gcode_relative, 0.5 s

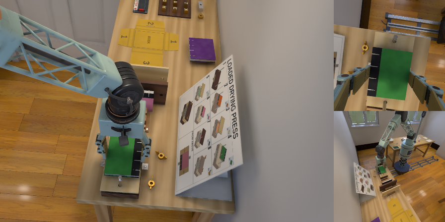R 422 -828 84, 0 0 -100, 1 100 0, 109. Base. Camera -70 -893 995, 60 -6 -80, 3 -100 10

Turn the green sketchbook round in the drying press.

G91 G1 X0.4 Y0.2 Z-5.2 A0.0 B0.0 C-0.5 S98.1
